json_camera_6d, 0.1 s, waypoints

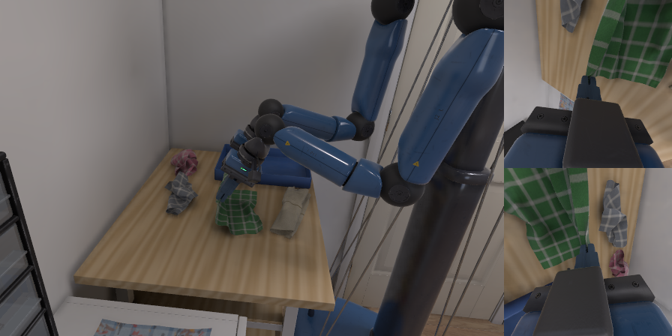R -69 4 1049, -56 76 35, -83 -50 -24, 2. L -80 72 891, -56 74 37, 83 50 25, 2. Base. Camera 583, 6 -90 -44
{"right": {"position": [-0.069, 0.004, 1.049], "rotation": [0.011, 0.423, -0.906, -0.831, -0.500, -0.244], "gripper": 0.002}, "left": {"position": [-0.080, 0.072, 0.891], "rotation": [0.000, -0.446, 0.895, 0.832, 0.497, 0.247], "gripper": 0.002}, "base": [0.000, 0.000, 0.000]}

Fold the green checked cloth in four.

{"right": {"position": [-0.103, 0.023, 1.058], "rotation": [0.009, 0.426, -0.905, -0.828, -0.504, -0.245], "gripper": 0.004}, "left": {"position": [-0.115, 0.092, 0.900], "rotation": [0.003, -0.438, 0.899, 0.813, 0.524, 0.253], "gripper": 0.004}, "base": [0.000, 0.000, 0.000]}
